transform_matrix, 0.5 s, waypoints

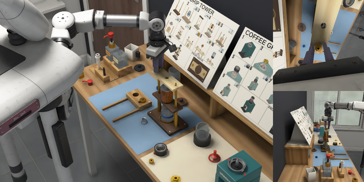R 749 -76 260, 0 0 -100, -99 -10 0, 28. Camera -439 -973 1329, 59 51 -62, 62 -78 -5
matrix: 0.101 -0.995 0.003 0.749 -0.995 -0.101 -0.004 -0.076 0.004 -0.002 -1.000 0.260; gripper: 0.028

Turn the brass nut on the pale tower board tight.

matrix: 0.152 -0.988 0.003 0.749 -0.988 -0.152 -0.003 -0.076 0.004 -0.003 -1.000 0.260; gripper: 0.016
